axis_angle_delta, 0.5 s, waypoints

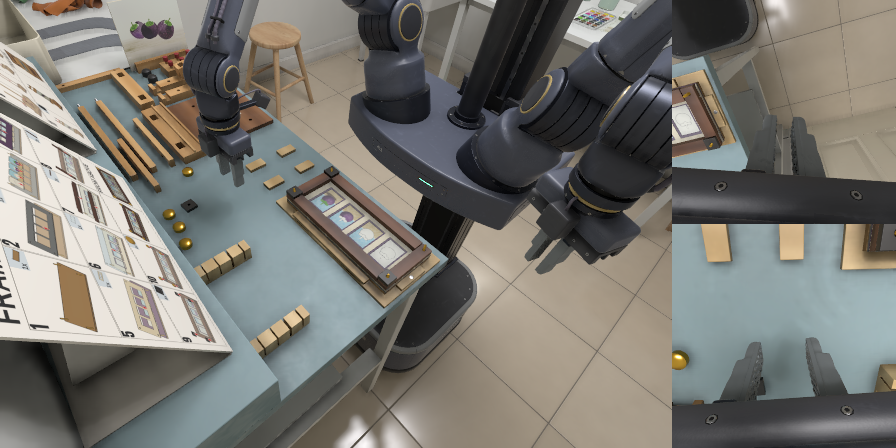R 482 -212 77, 0 0 -100, -6 100 0, 38. L 305 329 215, 1 0 -100, 35 94 0, 13. Base. Camera 742 344 634, -47 -44 -77, -74 67 7

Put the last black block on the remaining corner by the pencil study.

right position: 8.7 -4.1 -1.7; rotation: -0.05 -0.08 1.00 1.5
left position: 0.0 0.0 0.0
base: 0.0 0.0 0.0
